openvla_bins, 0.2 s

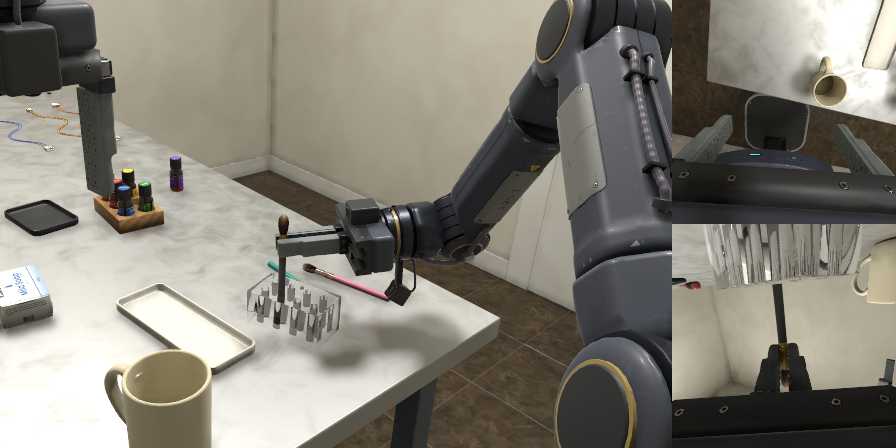R -60 25 765, -98 10 -20, 22 42 -88, 8. L -206 -16 405, -7 90 42, 61 -30 74, 110. Camera 1294, 7 -90 -43

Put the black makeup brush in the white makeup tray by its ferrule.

129 114 121 128 128 128 0 128 128 128 128 128 128 255
